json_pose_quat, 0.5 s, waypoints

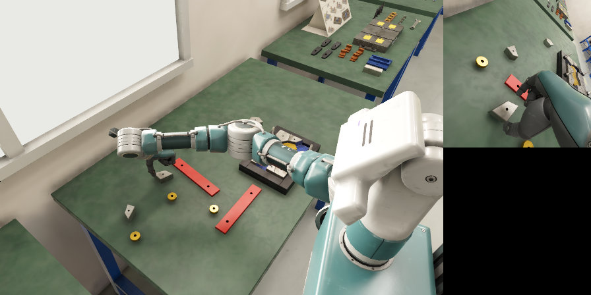R 629 -292 904, 0 0 -100, -25 -97 0, 36, tips 15 12 124, 15 82 125, 6 43 74, -10 40 66, -21 39 59. Base. Camera 177 309 1696, 26 -67 -69, -92 -38 2
{"arm": {"position": [0.629, -0.292, 0.904], "rotation": [0.001, -0.992, 0.125, 0.002], "gripper": 0.036, "thumb": [0.015, 0.012, 0.124], "index": [0.015, 0.082, 0.125], "middle": [0.006, 0.043, 0.074], "ring": [-0.010, 0.040, 0.066], "little": [-0.021, 0.039, 0.059]}, "base": [0.000, 0.000, 0.000]}

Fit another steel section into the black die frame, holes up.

{"arm": {"position": [0.629, -0.293, 0.868], "rotation": [0.001, -0.992, 0.125, 0.003], "gripper": 0.035, "thumb": [0.015, 0.011, 0.124], "middle": [0.007, 0.043, 0.074]}}
